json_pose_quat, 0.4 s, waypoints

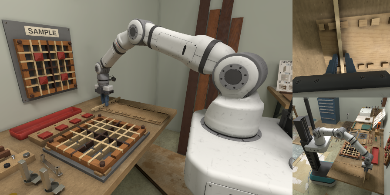R 709 -289 19, 0 0 -100, -99 14 0, 19. Base. Camera 163 481 361, 31 -90 -31, -94 -33 1
{"arm": {"position": [0.709, -0.289, 0.019], "rotation": [0.001, 0.654, -0.756, 0.000], "gripper": 0.019}, "base": [0.000, 0.000, 0.000]}

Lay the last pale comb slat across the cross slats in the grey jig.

{"arm": {"position": [0.708, -0.289, 0.020], "gripper": 0.000}, "base": [0.001, 0.000, 0.001]}
